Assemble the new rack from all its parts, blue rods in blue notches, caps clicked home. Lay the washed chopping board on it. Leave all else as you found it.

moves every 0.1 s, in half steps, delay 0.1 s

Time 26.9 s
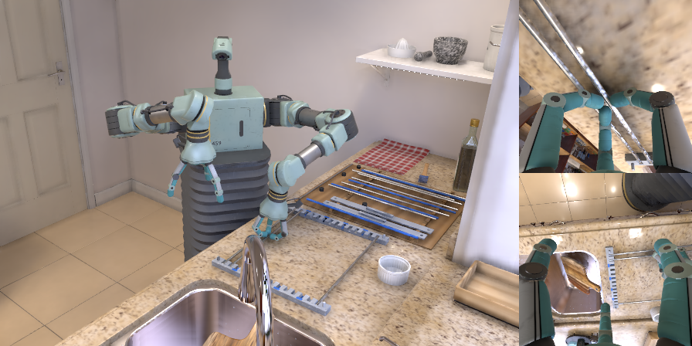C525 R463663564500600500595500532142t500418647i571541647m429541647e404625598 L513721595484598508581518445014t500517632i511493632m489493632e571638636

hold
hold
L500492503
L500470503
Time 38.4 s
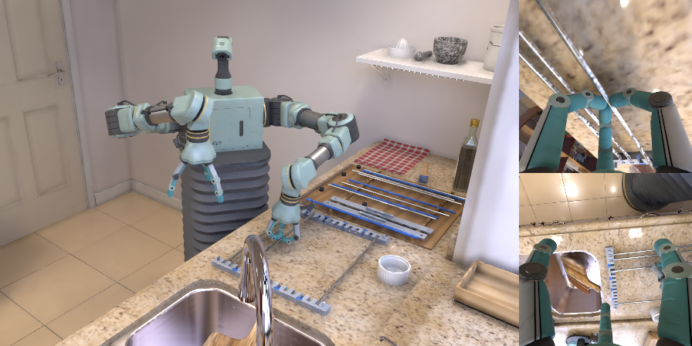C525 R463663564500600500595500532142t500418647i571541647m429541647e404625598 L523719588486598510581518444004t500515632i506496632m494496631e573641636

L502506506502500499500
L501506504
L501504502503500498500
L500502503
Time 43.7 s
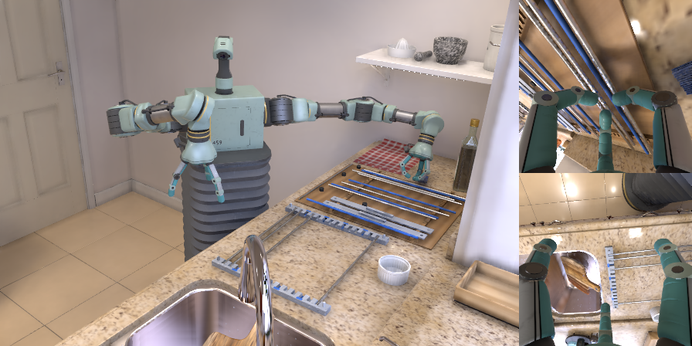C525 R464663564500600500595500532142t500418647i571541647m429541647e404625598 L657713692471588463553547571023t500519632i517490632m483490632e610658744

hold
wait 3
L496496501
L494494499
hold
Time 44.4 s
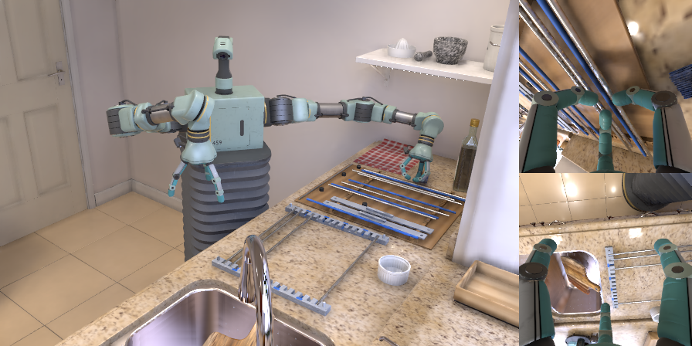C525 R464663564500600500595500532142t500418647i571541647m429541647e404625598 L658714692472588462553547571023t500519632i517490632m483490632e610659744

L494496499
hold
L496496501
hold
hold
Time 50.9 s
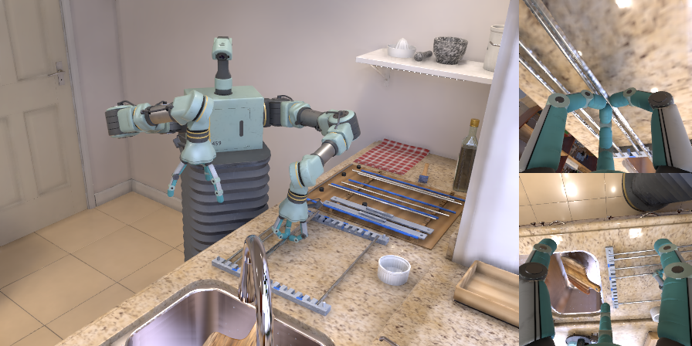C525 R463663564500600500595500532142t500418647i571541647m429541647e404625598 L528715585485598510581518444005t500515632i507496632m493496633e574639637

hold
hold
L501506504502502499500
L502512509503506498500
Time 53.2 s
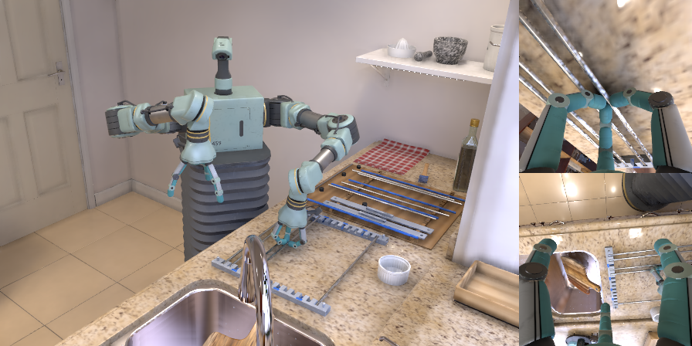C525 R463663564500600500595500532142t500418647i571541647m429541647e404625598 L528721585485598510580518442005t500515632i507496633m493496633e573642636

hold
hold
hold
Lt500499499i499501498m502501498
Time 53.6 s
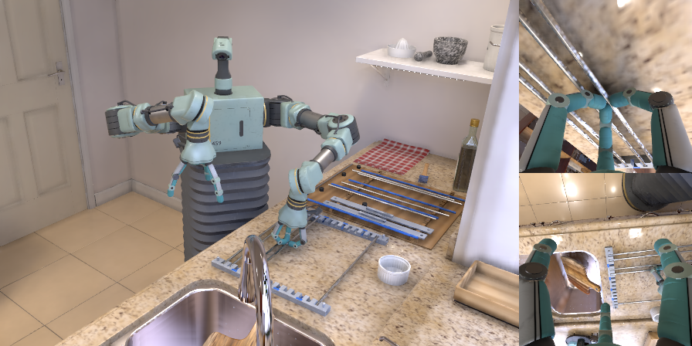C525 R463663564500600500595500532142t500418647i571541647m429541647e404625598 L528721585485598510580518442005t500515632i507496633m493496633e573642636

Lt500502500i505497499m495497499
Lt500504501i510495500m490494500
Li510495500
Lt500503500i507496501
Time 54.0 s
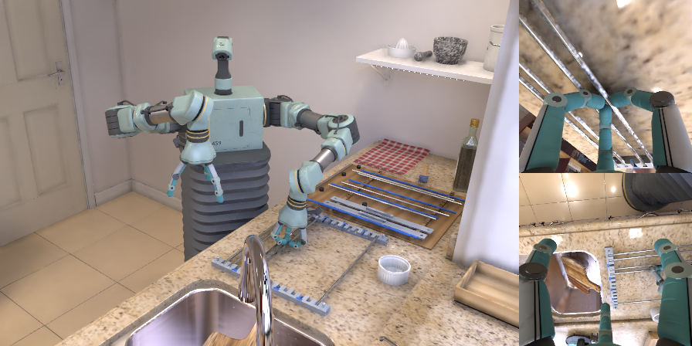C525 R463663564500600500595500532142t500418647i571541647m429541647e404625598 L528721585485598510580518442011t500517632i510494632m490494632e573642636

hold
hold
L500492503
L500470503
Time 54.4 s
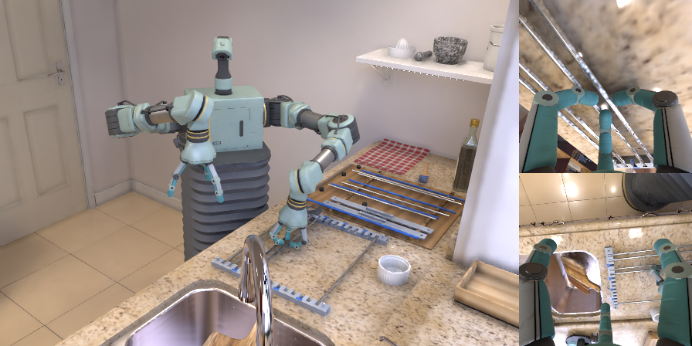C525 R463663564500600500595500532142t500418647i571541647m429541647e404625598 L528721585485598510580518442023t500519632i517490632m484490633e573642636

L503442508
L523416523500492500500
L549408543500482500500
L581426569500472503500
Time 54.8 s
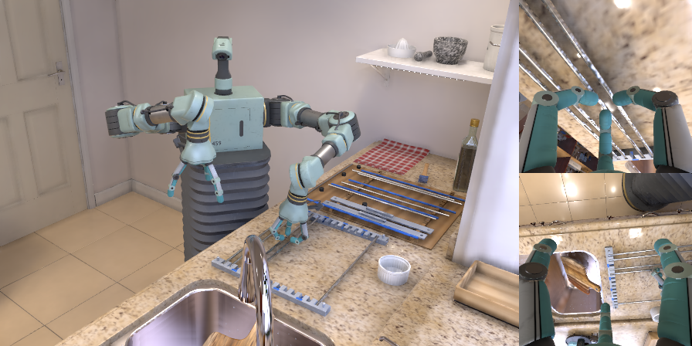C525 R463663564500600500595500532142t500418647i571541647m429541647e404625598 L529715585485598510580518442023t500520632i517490632m483490633e574639637

L604452586500464503500e604470596
L618478598500460503500e611484611
L625492603500458503500
L625496603501456504500
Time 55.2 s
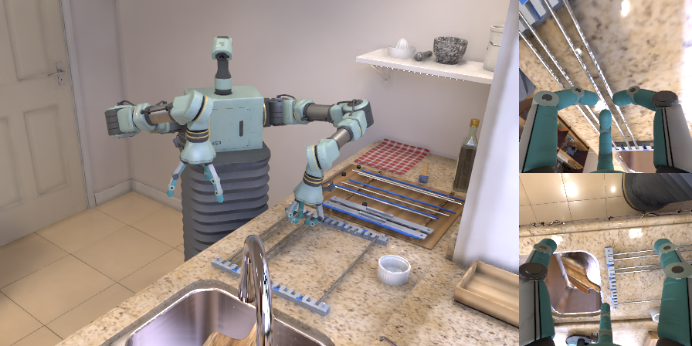C525 R463663564500600500595500532142t500418647i571541647m429541647e404625598 L542706596483598507588518456023t500520632i517490632m483490633e589632651

L623498604501456504500
L623498604501456504500
L623498604501456502500
L623498604501458502500
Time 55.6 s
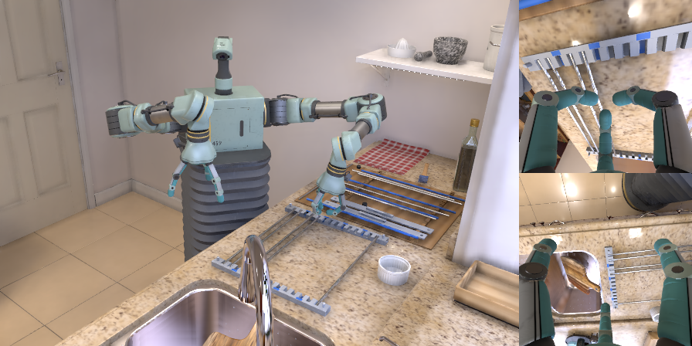C525 R463663564500600500595500532142t500418647i571541647m429541647e404625598 L560705611480598503595520477023t500520632i517490632m483490633e604634672

L623498604501458502500
L623498604500458503500
L622498606500456503500
L622498606500456503500
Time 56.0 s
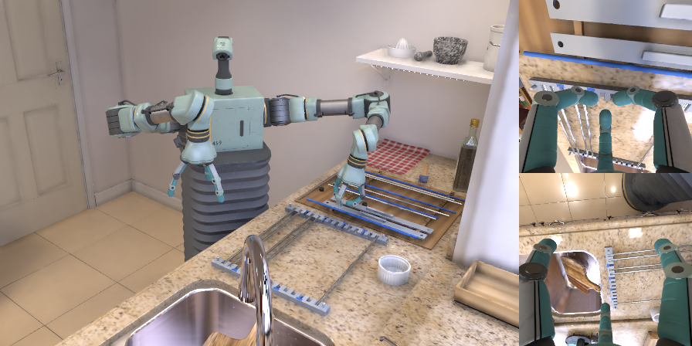C525 R464663564500600500595500532142t500418647i571541647m429541647e404625598 L579705627478598498598522498023t500520632i517490632m483490633e613638695

L621498604500456503500
L622498603501456502500
L622498603501456502500
L622498603501456502500
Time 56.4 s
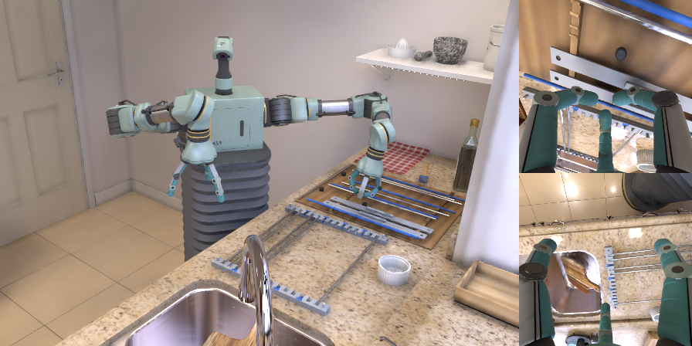C525 R464663564500600500595500532142t500418647i571541647m429541647e404625598 L598706642478597492595524520023t500520632i517490632m483490633e615646718

L622498603500456503500
L621498604501458504500
L621496604501458504500e481546570
L621496604501458502500e482542559
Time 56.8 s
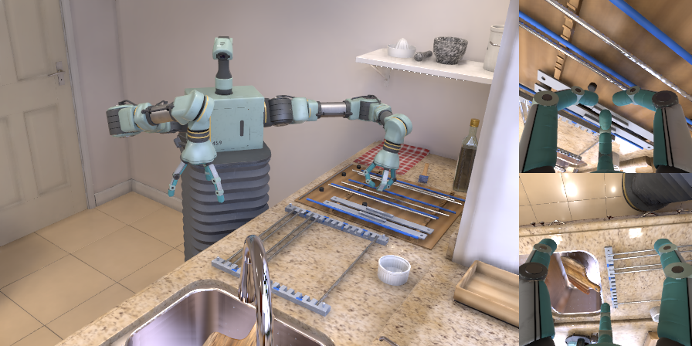C525 R464663564500600500595500532142t500418647i571541647m429541647e404625598 L616706657478597487588525541023t500520632i517490632m483490633e613654734

L622496603501456502500e484536548
L621498604501456502500
L621500604501456502500
L619510602501456502500
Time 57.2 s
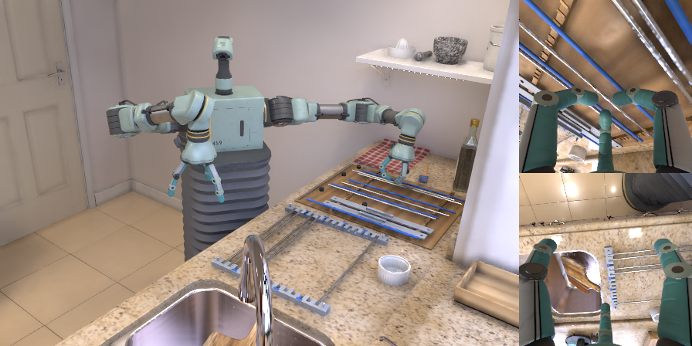C525 R464663564500600500595500532142t500418647i571541647m429541647e404625598 L635705673480596482576527560023t500520632i517490632m483490633e610660743

L612522596501460502500
L585542574501470502500
L552556548500480500500e499516498
L524550524e500514497
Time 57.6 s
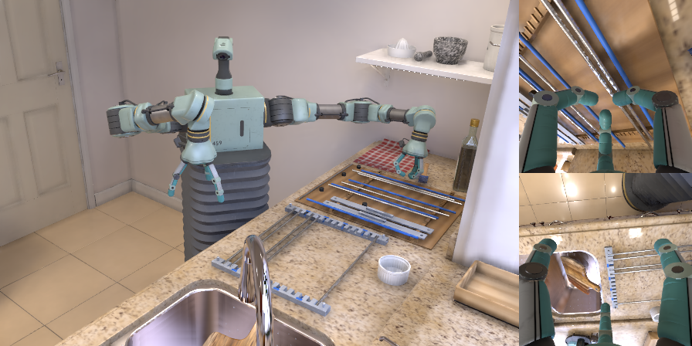C525 R464663564500600500595500532142t500418647i571541647m429541647e405625598 L652708687482596479561528574023t500520632i517490632m483490633e609661746

hold
hold
hold
hold
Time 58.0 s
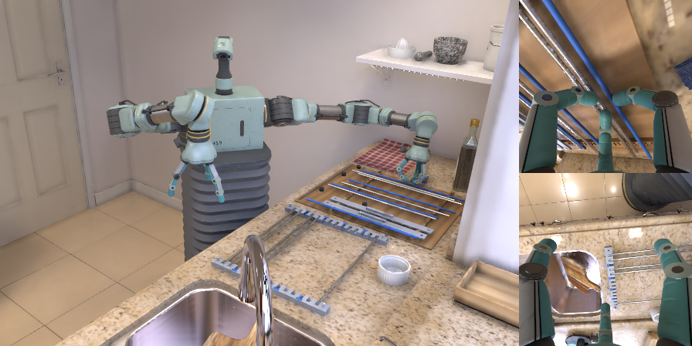C525 R464663564500600500595500532142t500418647i571541647m429541647e404625598 L655715690483596478558528577023t500520632i517490632m483490633e609663746

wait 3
L496494501
hold
hold
L496496501
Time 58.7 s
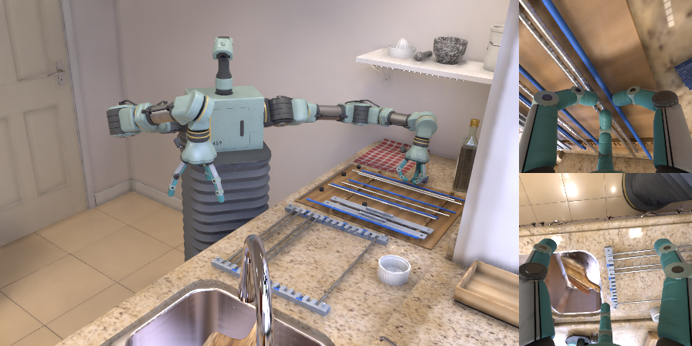C525 R464663564500600500595500532142t500418647i571541647m429541647e405625598 L655715690483596478558528577023t500520632i517490632m483490633e609663746

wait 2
L496504501
L494512499
L494518499
L496518501
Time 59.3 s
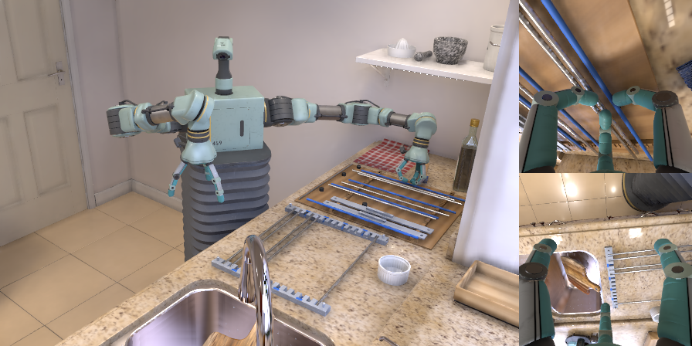C525 R464663564500600500595500532142t500418647i571541647m429541647e405625598 L655716689483596478558527577023t500520632i517490632m483490633e609663746

hold
L497506502
hold
hold
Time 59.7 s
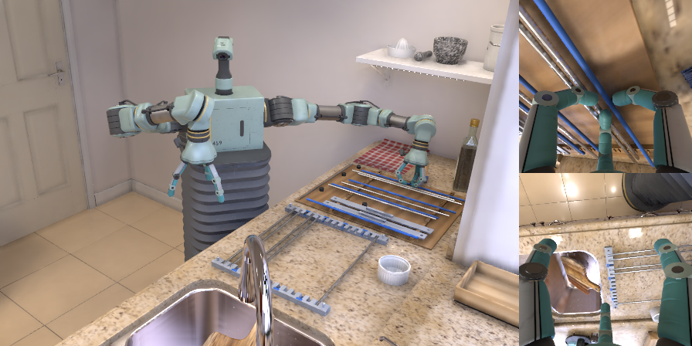C525 R464663564500600500595500532142t500418647i571541647m429541647e405625598 L655718689484596478558528577023t500520632i517490632m484490633e609664746

hold
Lt500495500i497502500m503502500
Li496502500m504502500
Lt500495500m504502500
Lt500496500i496502500m504502500
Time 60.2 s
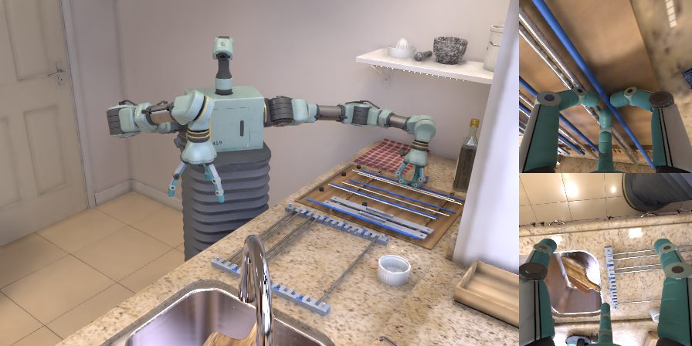C525 R464663564500600500595500532142t500418647i571541647m429541647e405625598 L655719689483596478558528577017t500516632i514492632m486492633e609664746

Lt500501500i496503500m504502500
Lt500502500m504503500
Li496503500m504503500
Li496502500m504503500
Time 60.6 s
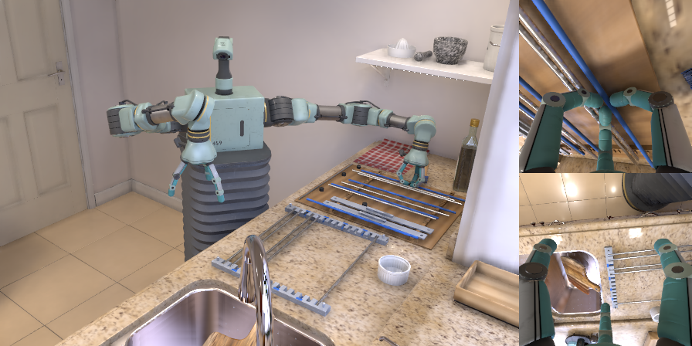C525 R464663564500600500595500532142t500418647i571541647m429541647e405625598 L655719689483596478558528577011t500516633i510494632m490494633e609664746

Li496502500m505503500
Li496502500m505503500
Lt500499500m502501499
Lt500497499i497502498m503502497
Lt500495497i495503495m505503494
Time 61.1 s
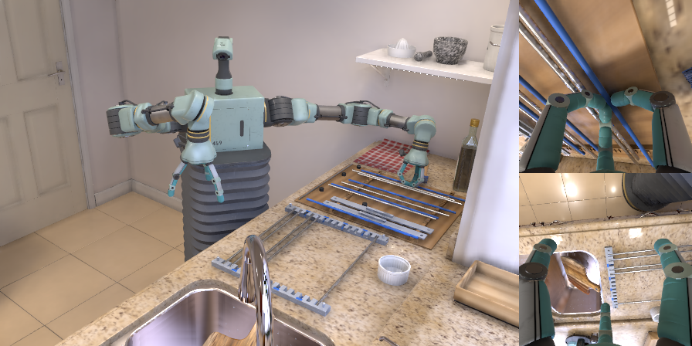C525 R463663564500600500595500532142t500418647i571541647m429541647e404625598 L654719689484596478558527577006t500517633i507496633m493496633e609664746

Lt500494496i493504493m508504493
L498492501i494504495m507504494
L496468501t500494497i494504495
L490440497500502500500m507504495
L466420478500510497500
L434418457501520494500e504490495
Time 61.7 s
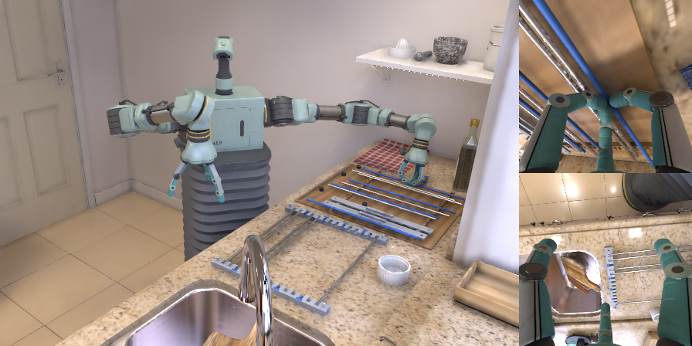C525 R464663564500600500595500532142t500418647i571541647m429541647e405625598 L654716689483596478558528577004t500515632i506497631m494497632e609663746

L402436434501530492500e502496496
L381460420501536492500e504498489
L370480413501540492500e509496478
L365492410501542492500
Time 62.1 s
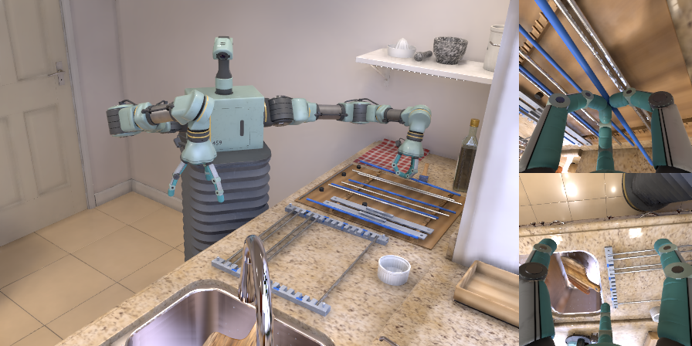C525 R463663564500600500595500532142t500418647i571541647m429541647e404625598 L644706681484597481568525569003t500515632i506496632m494496632e609662747

L364494408501542492500
L362496409501542492500
L362496409501542492500
L360496411500542490500
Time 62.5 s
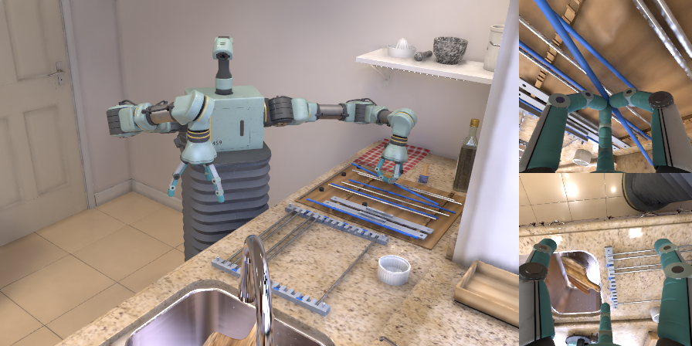C525 R464663564500600500595500532142t500418647i571541647m429541647e405625598 L624705667485598485582520553003t500515632i506496632m494496632e611660742

L360498411501542492500
L362498409501542492500
L362496409501544492500e513422376
L362496409501544492500e507424361
